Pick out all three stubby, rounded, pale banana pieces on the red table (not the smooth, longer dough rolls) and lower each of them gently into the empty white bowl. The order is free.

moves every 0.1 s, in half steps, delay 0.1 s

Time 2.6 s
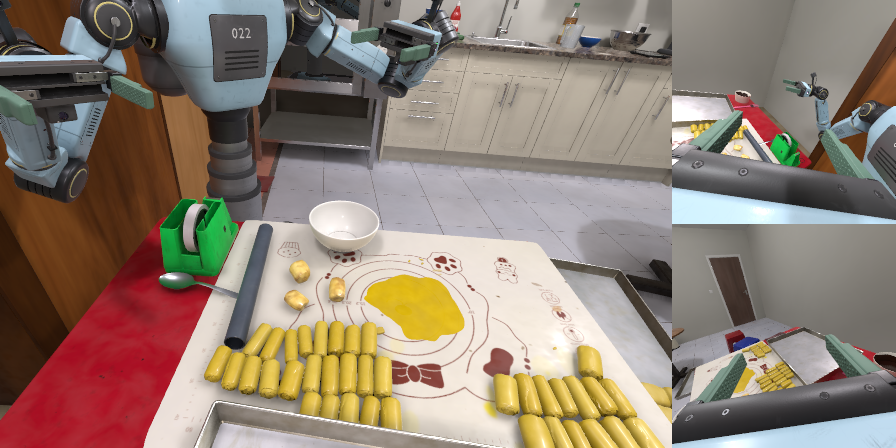C534 R443528344584507446447493416110e367584406 L524518430432507427426489567110e552550534

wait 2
R507504499504498499500
R518510500510496497500
R528516502516494497500
R539522503523492496500
R552526505527490495500
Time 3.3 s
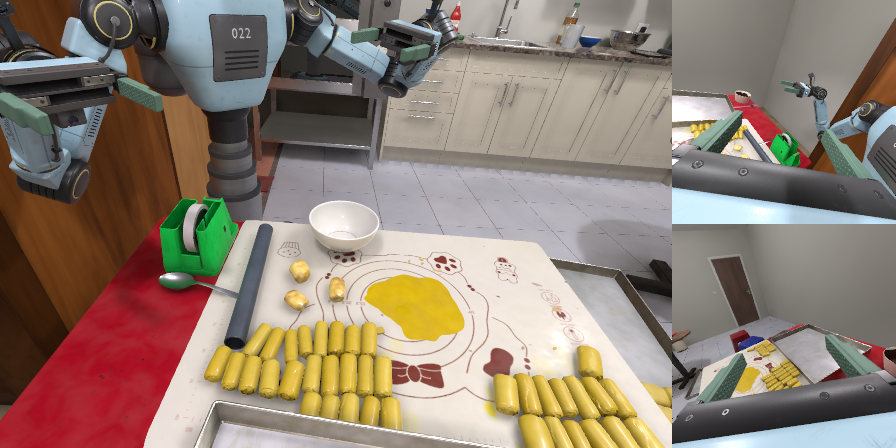C534 R448530345586511450450502414110e370585404 L524518430432507427426489567110e552550535

R564532511533488495500
R575536517540486497500
R587538525544484499500
R597540533545482501500e552494474
R603544543546482505500e555490472
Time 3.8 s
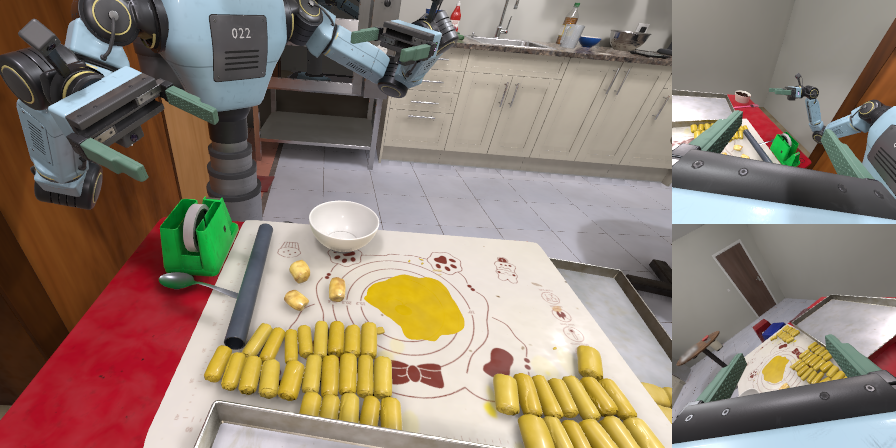C534 R469540349592523468462535415110e383584398 L524518430433507427426489567110e552550535

R605546555549482511500e562486471
R606544565548484516500e567482471
R605546573546486523500e567476471
R599548578543488529500e569470470
R590550583540492534500e569466473
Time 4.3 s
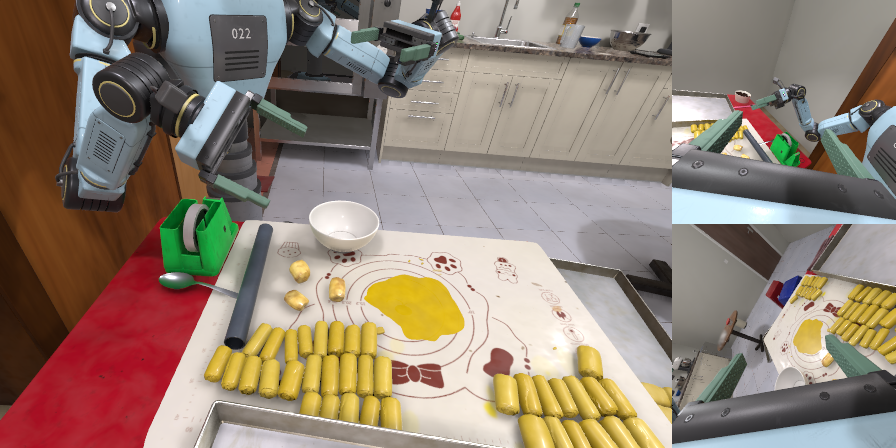C534 R498553367589546497465565432110e402579390 L524518430433507427426489567110e552550535

R579552585534496539500e570462474
R566554580526500543500e569458475
R553556571518506545500e564454477
R539556561511510546500e560450480
R526556549505516546500e557448483
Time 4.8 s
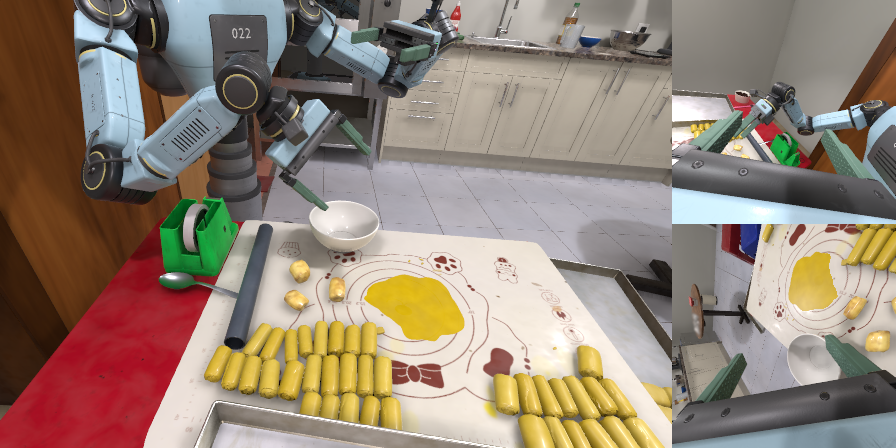C534 R516568388565576511438560450110e420567384 L524518430433507427426489567110e552550535

R515552532498522544500e554448486
R505548515491526542500e551448488
R498540501486528539500e545448491
R492532488480530533500e539450493
R489524478478530527500e534452494
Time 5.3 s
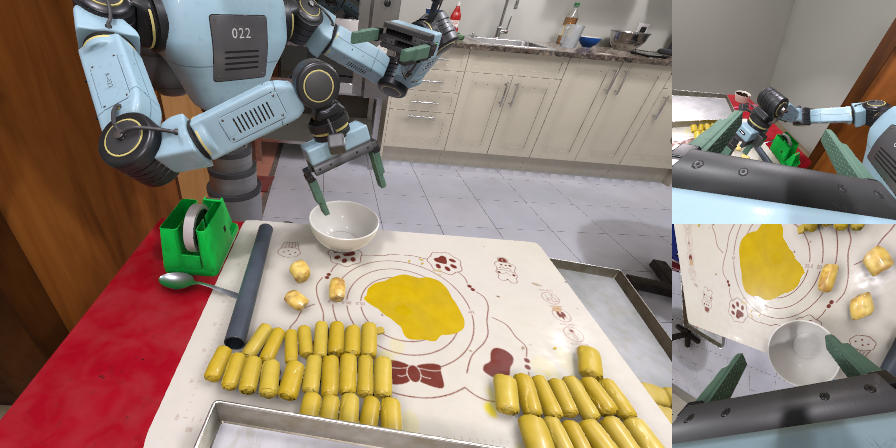C534 R518581393531595493410527466110e433552381 L524518430433507427426489567110e552550535

R488518471477530522500e530454495
R487512466477528520500e524460498
R487504466478524514500e520466499
R488500471479522510500e517468498
R489498472482518507500e516474500
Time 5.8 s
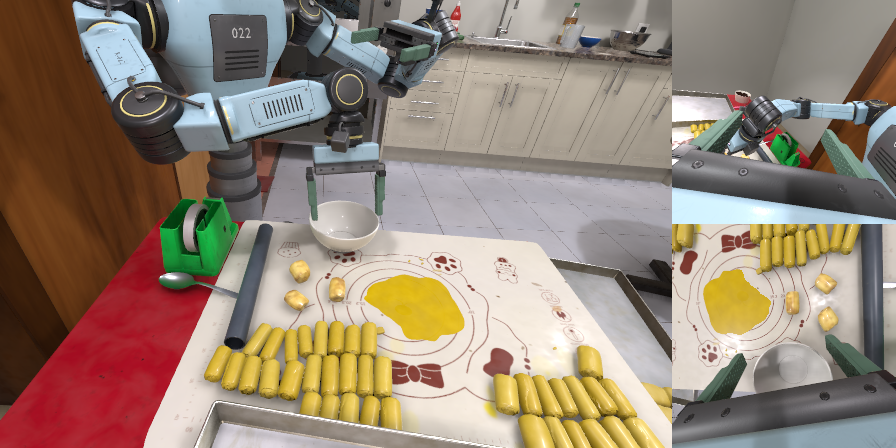C534 R515584384508594467401505488110e440542380 L524518430433507427426489567110e552550535

R492496478487514506500e511482501
R495498485493510504500e507490502
R498498494496504501500e503494500
hold
hold
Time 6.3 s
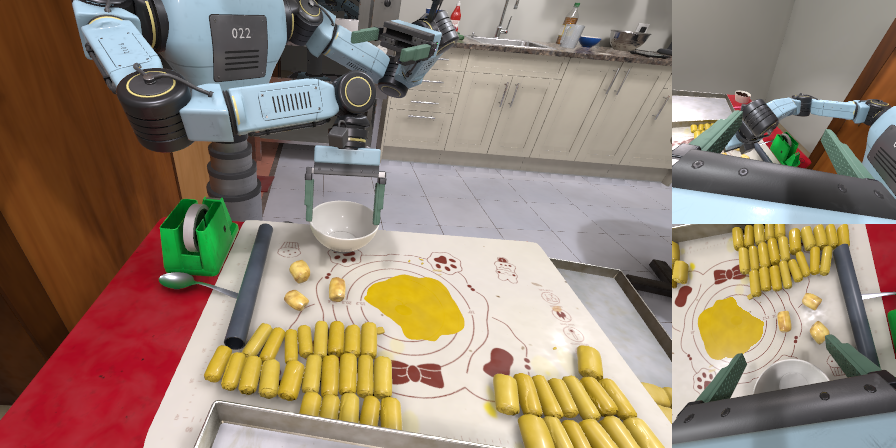C534 R513584380501591458400500498110e441539380 L524518430432507427426489567110e552550535

hold
R501514492500502500460e500494497
R500528484500504500460e499492496
R500540476500504500460e496502498
R501552470500504500460
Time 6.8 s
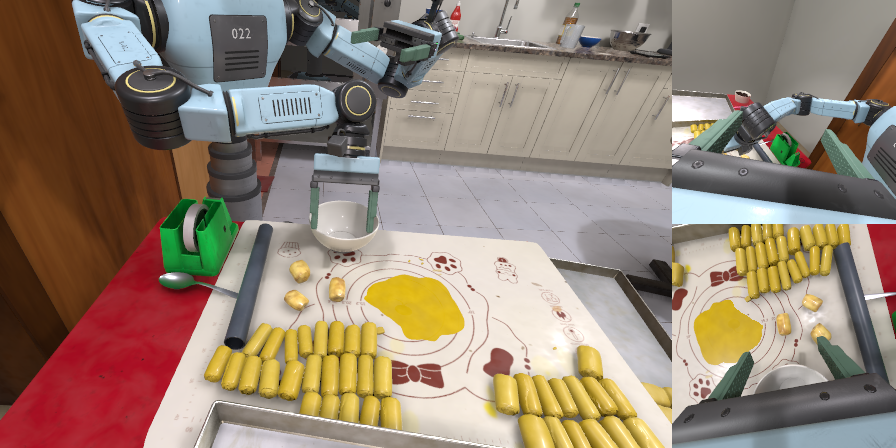C534 R513589377500590457400500500074e441538380 L524518430432507427426489567110e552550535

R498566464500506500466
R499572462500506500500
R500568466
R499558472
R500546479500500500500
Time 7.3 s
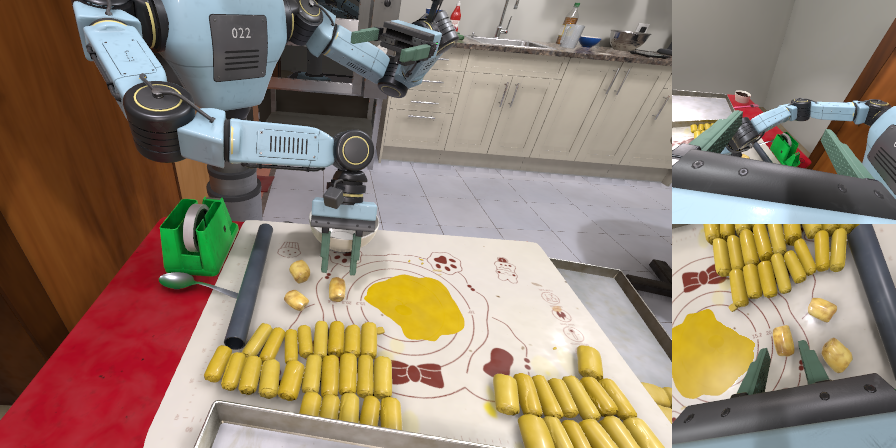C534 R513607367498591458400500504040e441545382 L524518430433507427426489567110e552550535

R500534484
R499516493
R500504497
hold
hold
R500500500500500500497
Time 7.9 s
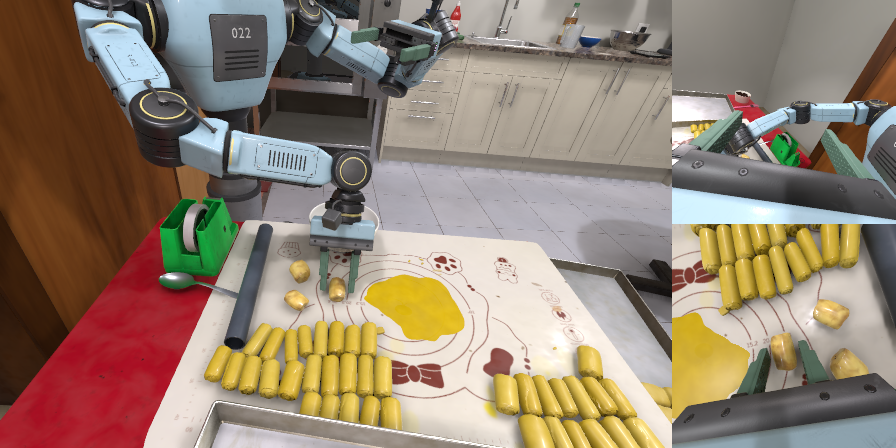C534 R513612365498591458400500504040e441547383 L524518430433507427426489567110e552550535

hold
R500500500500500500496
hold
R500498500500500500497
hold
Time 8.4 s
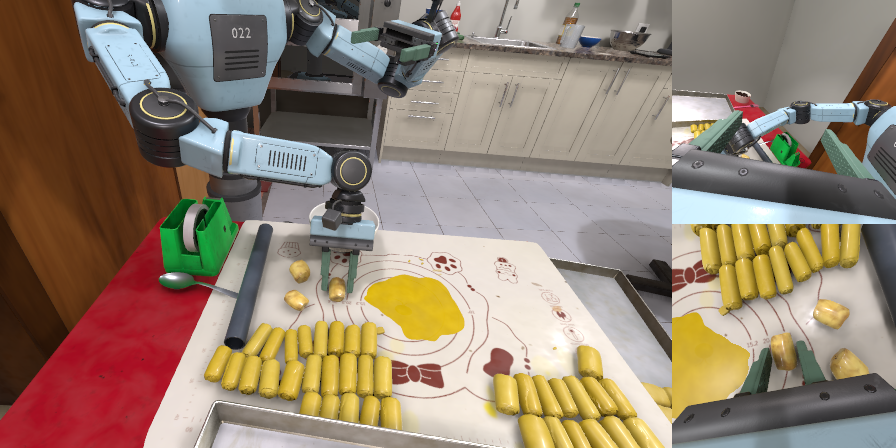C534 R513612365498591458400500504033e441547383 L524518430432507427426489567110e552550535

R500500500500500500497
hold
R500500500500500500497
hold
R500498500
R498484501
R498466504
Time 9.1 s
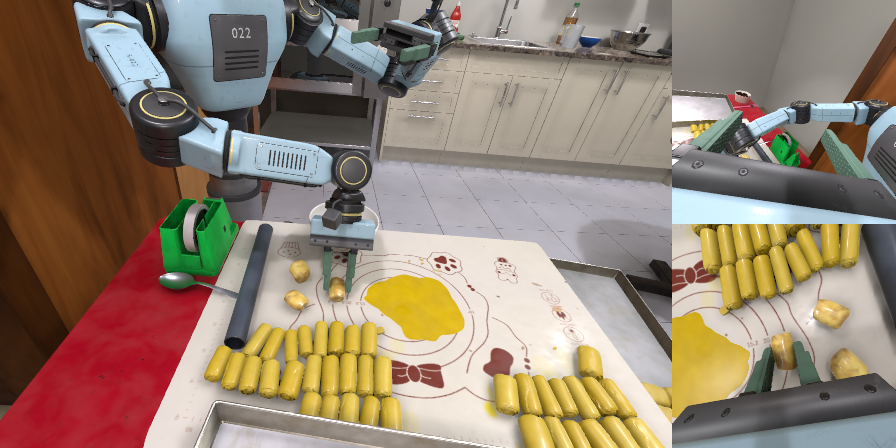C534 R513611365498591458400499504028e441546383 L524518430432507427426489567110e552550535

R501446507
R502438509
R500458506
hold
hold
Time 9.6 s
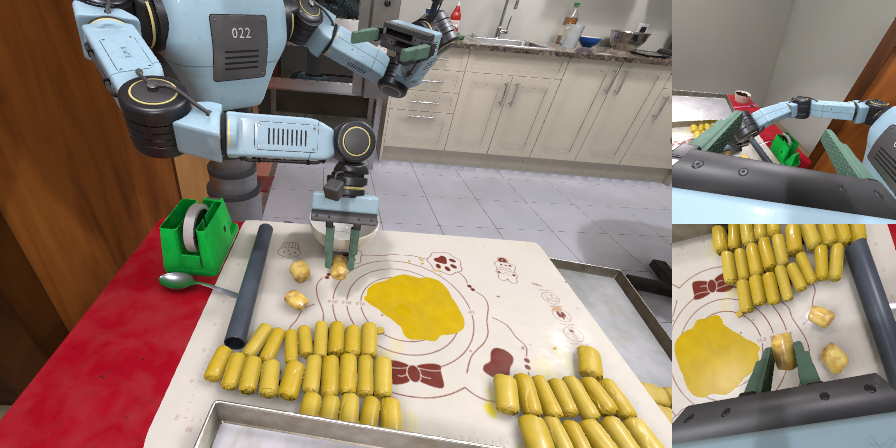C534 R513599367498591458400500504028e440542380 L524518430432507427426489567110e552550535

hold
R503488500500492500500
R503474500499484498500
R504462502497474497500
R507460508497468497500
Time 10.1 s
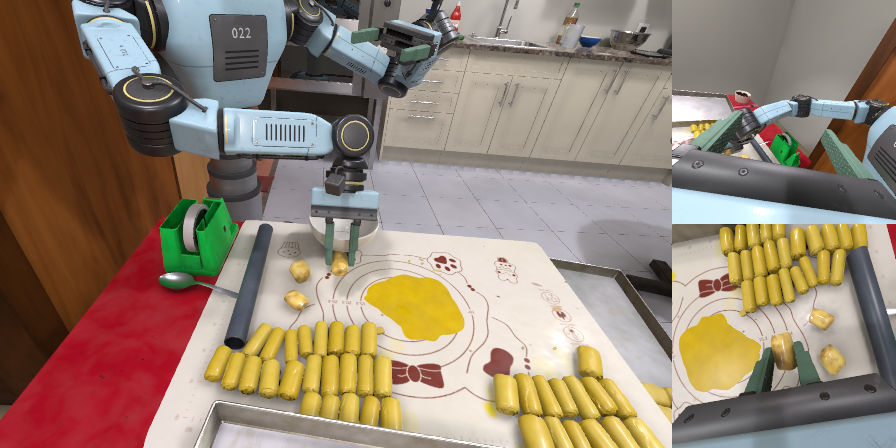C534 R513595367502590457400500495028e438539378 L524518430432507427426489567110e552550535

R509462516497466500500
R511468528497464500500
R511482538496464498500
R512492545497464497500
R509498548497464497500
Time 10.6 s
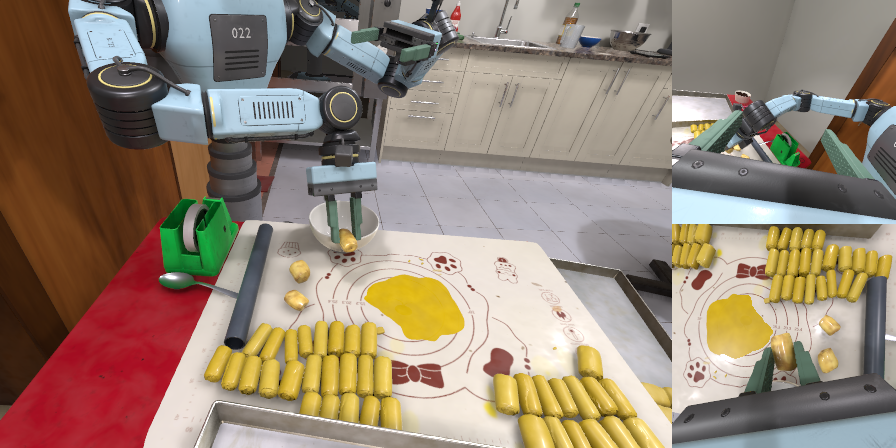C534 R516587374518589458408501462028e434536374 L524518430432507427426489567110e552550535

R505500549496464498500
R503502550497466500500
R505502549499466498500
R505504549497464497500
R505506549496464498500
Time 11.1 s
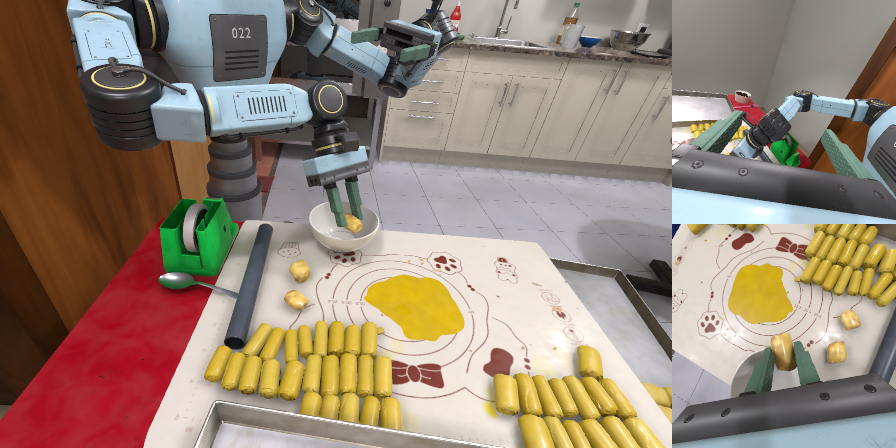C534 R518588387533587464426501433028e432537373 L524518430432507427426489567110e552550535

R505508546496464498500
R505508543499466498500
R503510534499474498500
R502508527499480498500
R503504516
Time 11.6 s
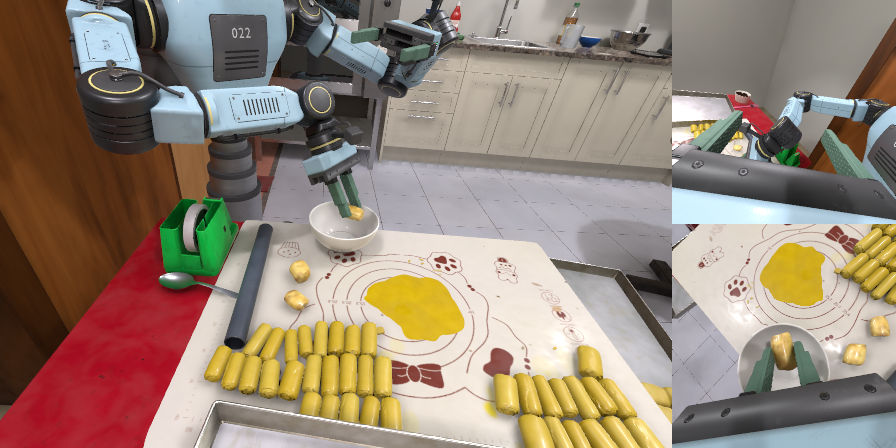C534 R519590399544586474449500414028e431538373 L524518430432507427426489567110e552550535

R501500504
R500500500500500500500
hold
hold
R498532501
R496566501e497528508
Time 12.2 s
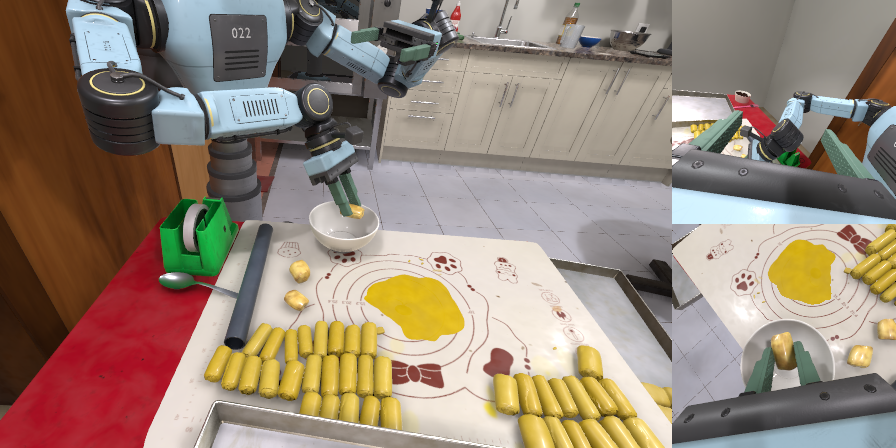C534 R519593400545586475451500413028e431540374 L524518430432507427426489567110e552550535

R496576501
R498568501
R498550501
R500530500500500500508
hold
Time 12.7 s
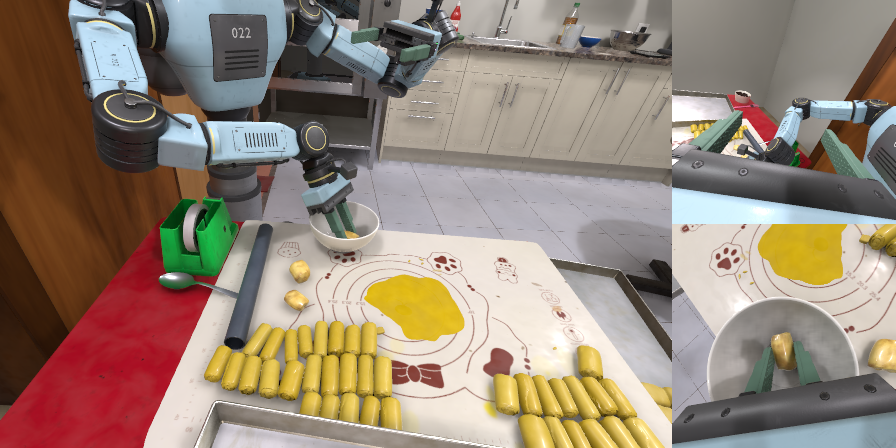C534 R518609400545586475451500413036e430547376 L524518430433507427426489567110e552550535

R500502500
hold
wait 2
R498478501
R494454502
R491436502501506502500
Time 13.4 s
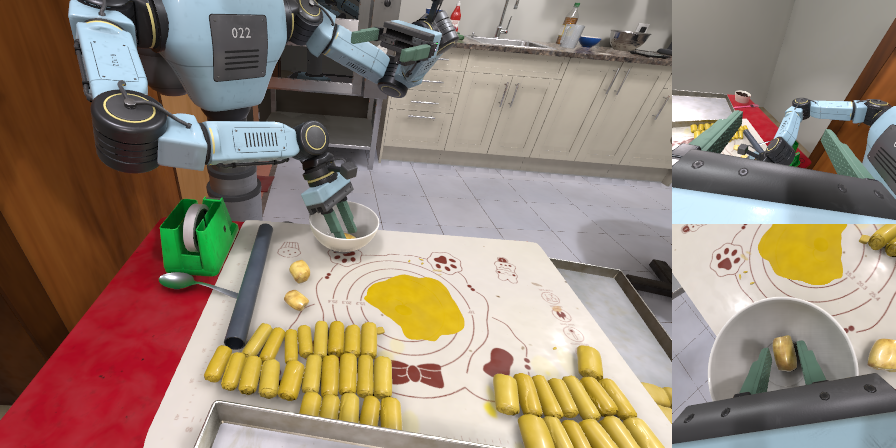C534 R518604401545586475451500413036e430545375 L524518430432507427426489567110e552550535

R487428500504514505515
R481426493505522506500e505460488
R470434481507530508500e498462486
R457456463509532508500
R447480448509532508500
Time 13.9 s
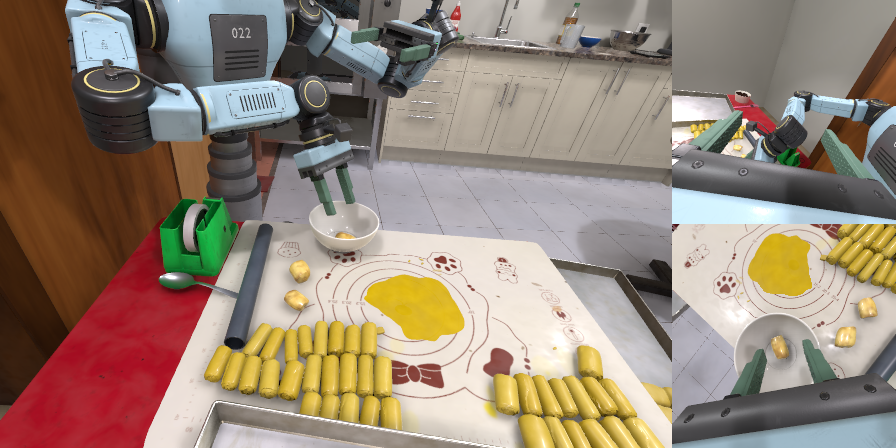C534 R510587396534589471433501426051e429537371 L524518430432507427426489567110e552550535

R439494444508532509500
R436500450508532509500
R438514456509532508500
R446532459508532506500
R468544472505526506500
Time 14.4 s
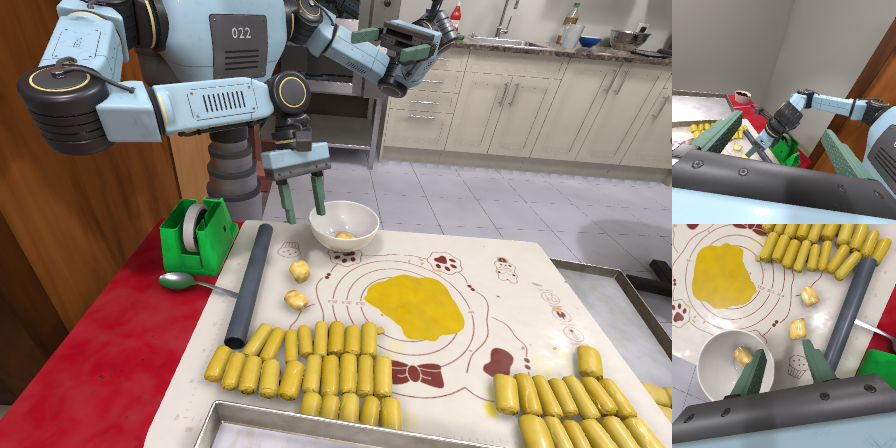C534 R494589383519594470413501450051e416538367 L524518430432507427426489567110e552550535

R487546485502518506500
R498528494503508503500
hold
R500500500500500500500
hold
hold
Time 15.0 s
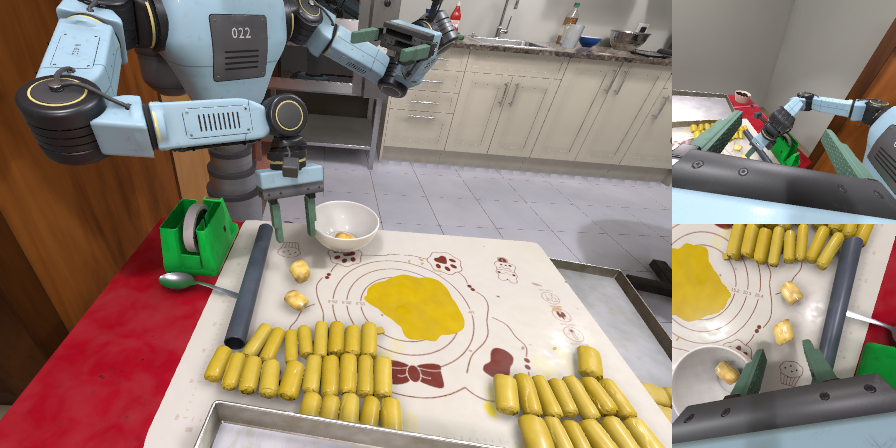C534 R492595381514595471410500457051e416541368 L524518430432507427426489567110e552550535

R505522493496498498497
R508546485492496497496
R509560479492496497500
R510560478493496495497e500518506
R508550482
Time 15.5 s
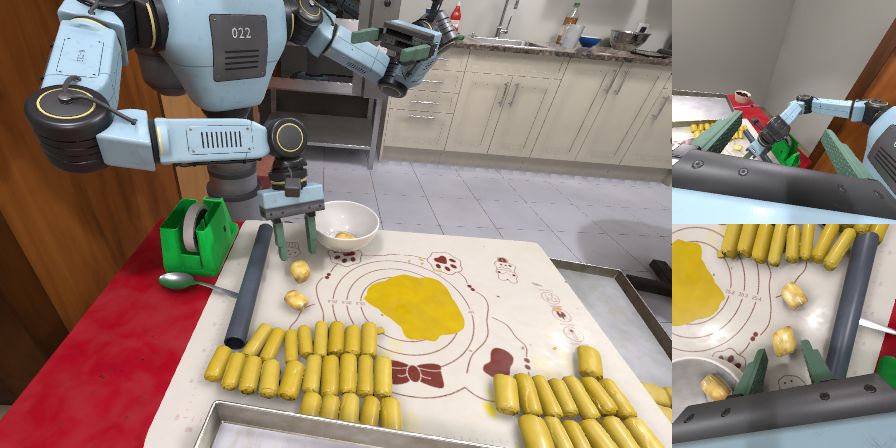C534 R494607377517592466411500455044e416545369 L524518430433507427426489567110e552550535

R507536486499500498497
R503520492
hold
hold
R498498501500500500497
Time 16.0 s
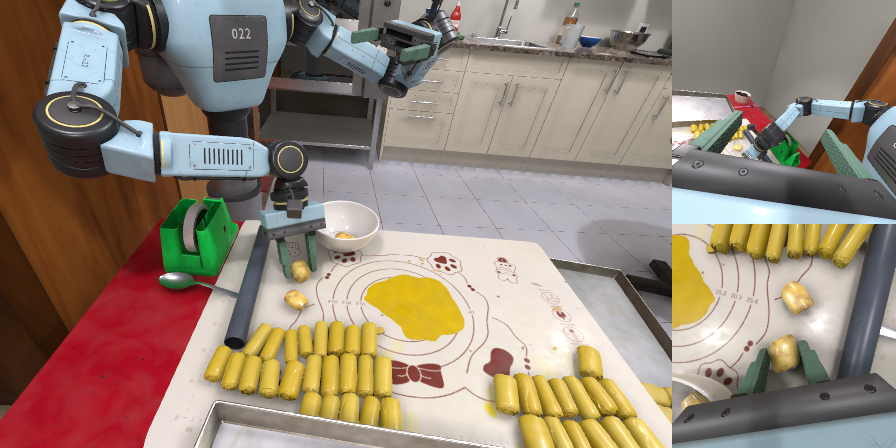C534 R495612375518592466411500455041e416547370 L524518430433507427426489567110e552550534

R500500500500500500496
R500500500
R500500500500500500497
hold
hold
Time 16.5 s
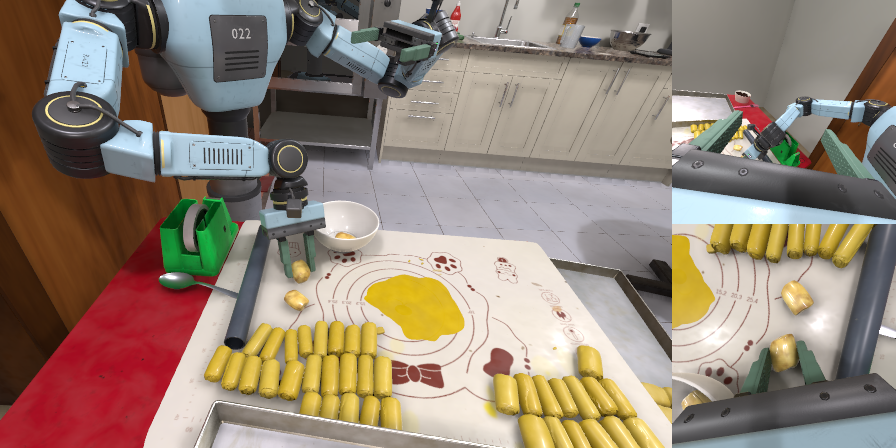C534 R495612375518592466411500455035e416547370 L524518430432507427426489567110e552550534

R500498500
R498484501
R498466504
R498446507
R497436508
R498456504
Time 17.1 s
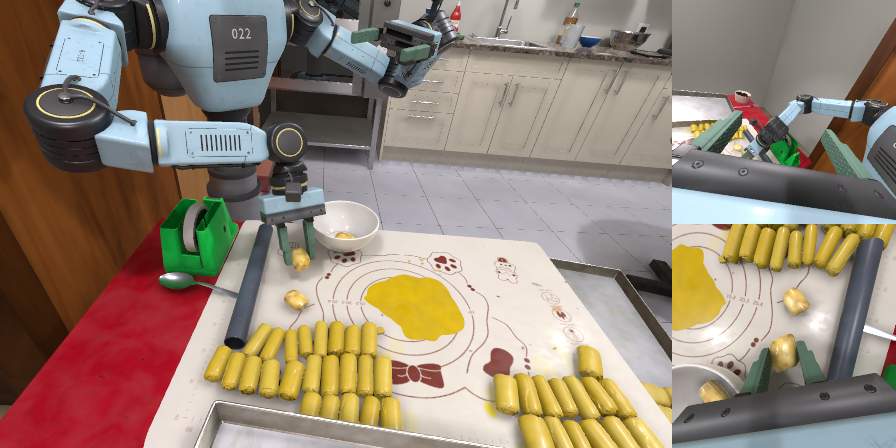C534 R495601376518592465411500455035e415543368 L524518430432507427426489567110e552550534

hold
hold
hold
R503470503500492500500
R508442509497482500500
R526442530497472500500
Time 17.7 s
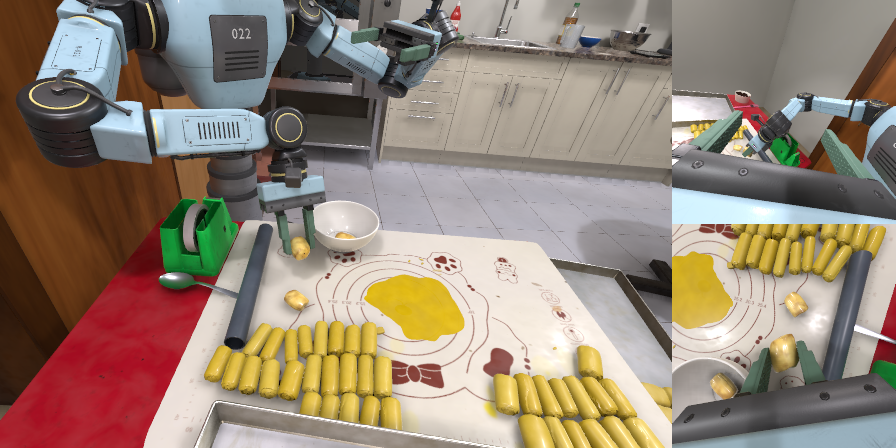C534 R495595377519592466413500451035e415539367 L524518429432507427426489567110e552550534

R543460553499464498500
R548480572499462498500
R546494582499462498500e546494516
R545504586499462498500
R542510583499464498500
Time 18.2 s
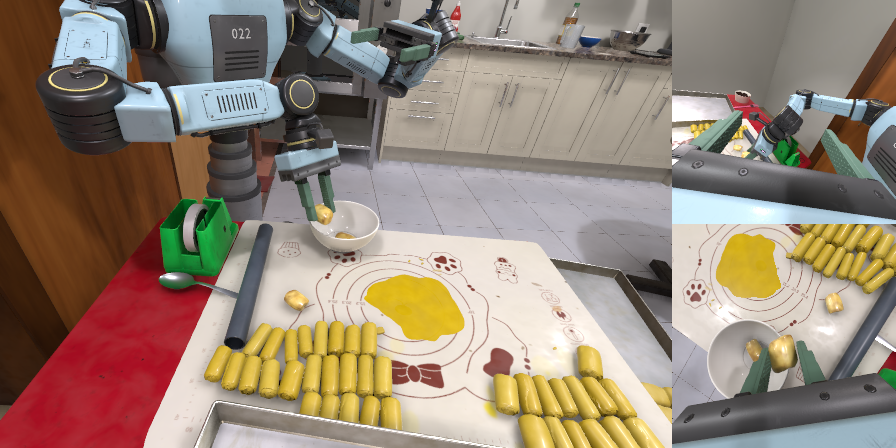C534 R506588394531591473434500425035e427536370 L524518430432507427426489567110e552550534

R538514572499470498500
R533514556500478497500
R519508531
R505502509500498500500
R500500500500500500500
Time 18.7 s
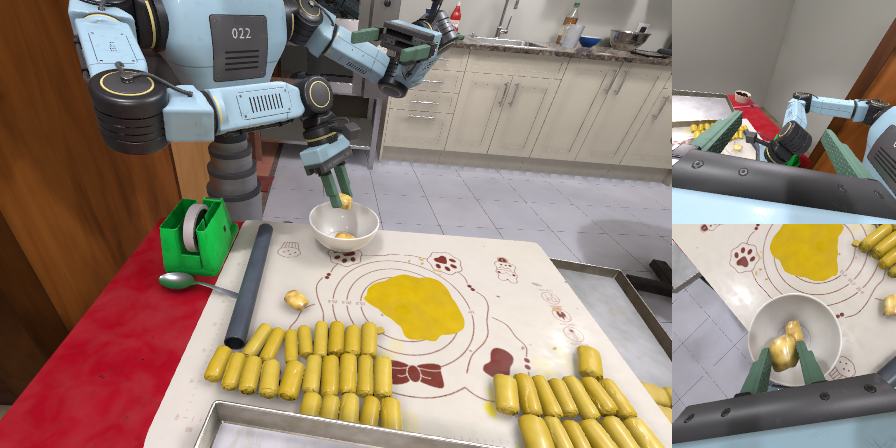C534 R514591409537591479451500413035e434539375 L524518430432507427426489567110e552550535

hold
hold
hold
R493526501503500492500
R487550500505500485500
R490558501507502481500
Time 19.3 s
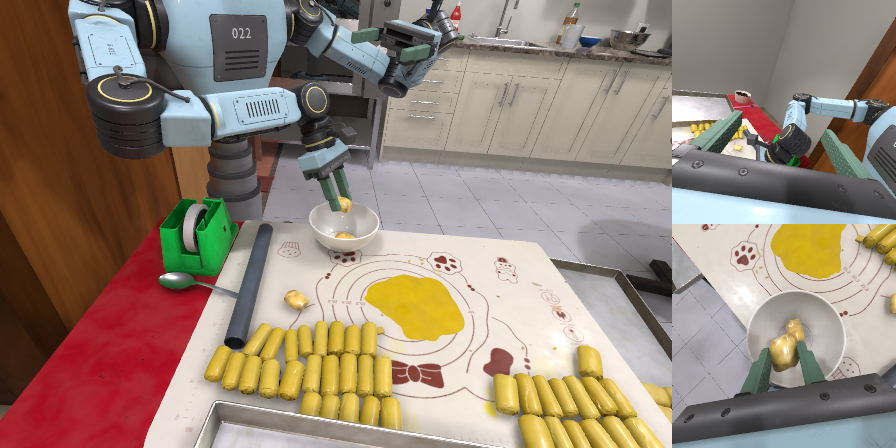C534 R513596409542589481451505413035e430543374 L524518430433507427426489567110e552550535

R498550501507502481500
R500536500502500487500
R500522500500500494508
R500510500
hold
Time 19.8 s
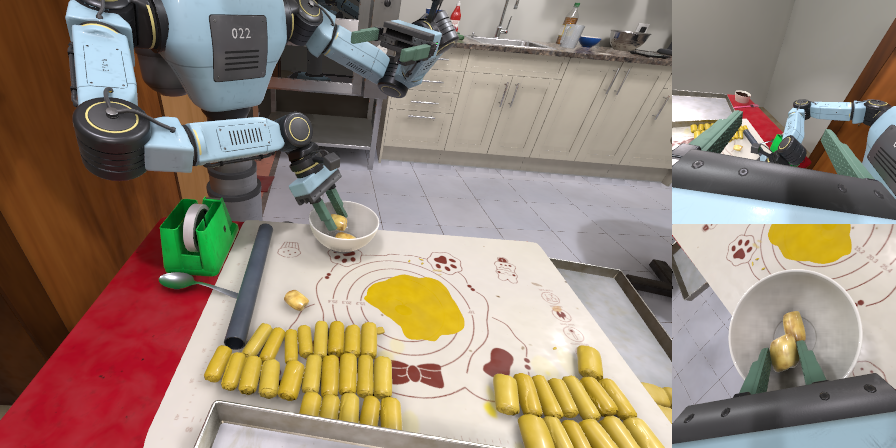C534 R513605409550585484451512413043e425550375 L524518430432507427426489567110e552550535

hold
hold
hold
R499496498
R496472498e502478490
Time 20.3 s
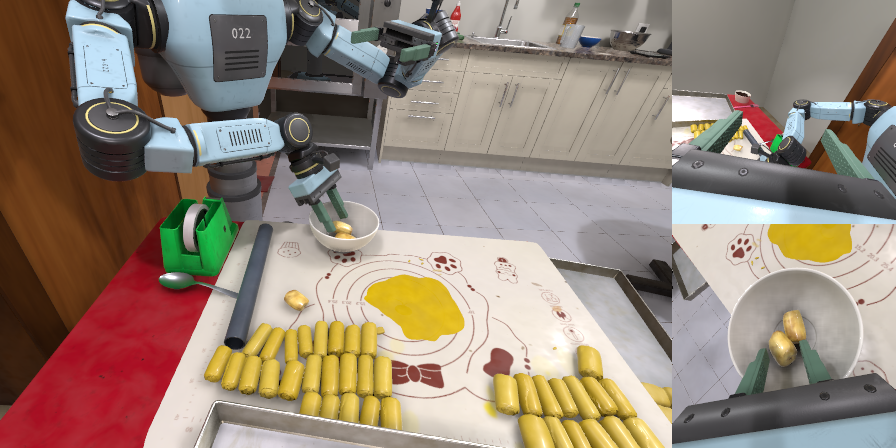C534 R512605409550585484451512413043e425550374 L524518430432507427426489567110e552550534

R490444495
R484426482500502503500
R479424463500504506503
R474444436498506507500
R471470417498508507500
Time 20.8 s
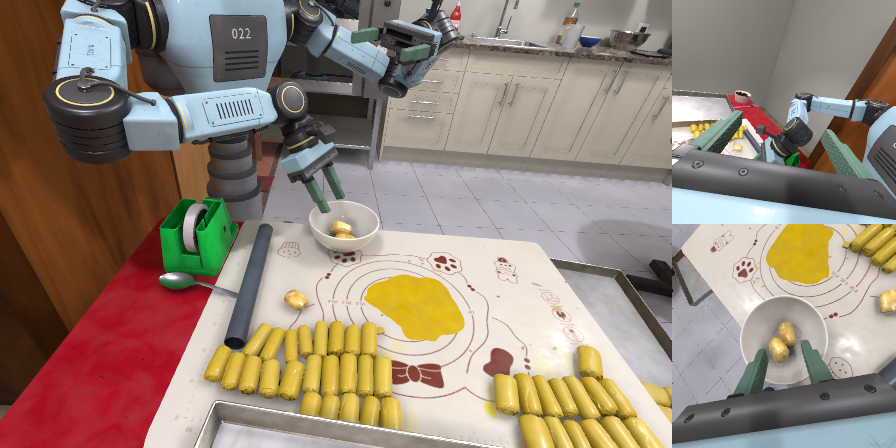C534 R507588400547586482449510415046e420539368 L524518430432507427426489567110e552550534

R469488408499508508500
R465496407499508508500e449476481
R459500409498510510500e447476482
R452502410498510510500e449482486
R450510414498510510500e448486489
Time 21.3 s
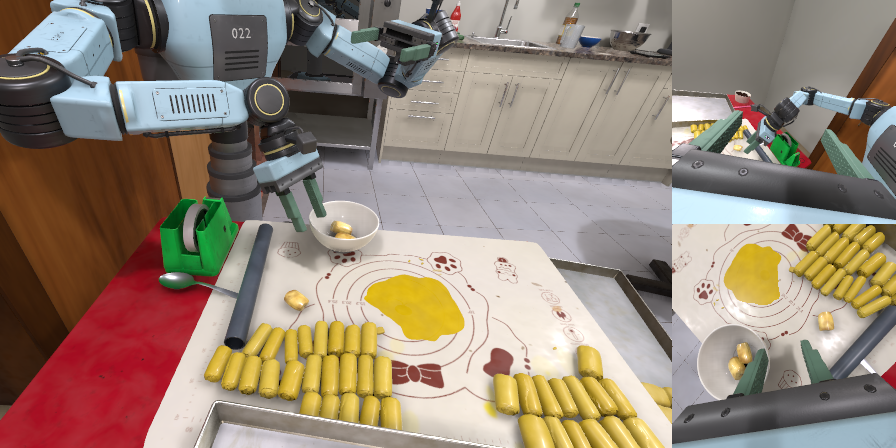C534 R497586375538590477441504419046e406533363 L524518430432507427426489567110e552550535

R455522420498510507500
R472542443498508507500
R490554467
R501536486500502503500
R500512497498502501500
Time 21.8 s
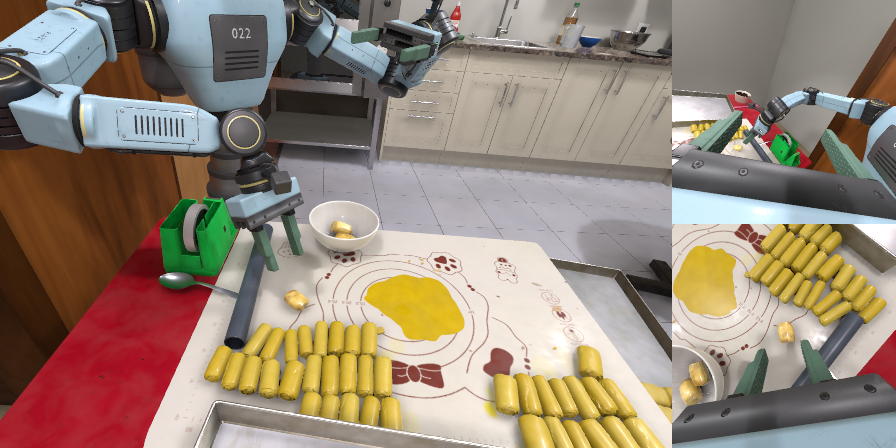C534 R490596362531591474436500423046e400535363 L524518429433507427426489567110e552550535

hold
hold
hold
R508520493500500500497
R515542487500500500496
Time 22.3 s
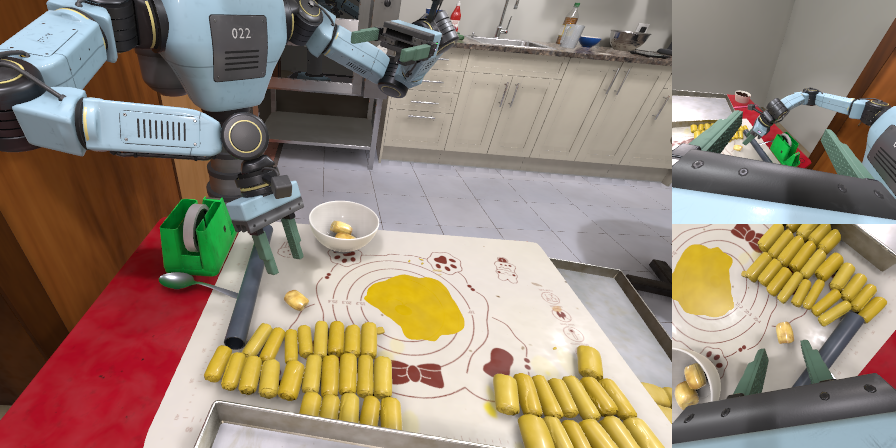C534 R491597361531591473436500423044e401536363 L524518430432507427426489567110e552550535

R518558482
R518558482500498500497
R517550486
R513534491500500500497
R506518495
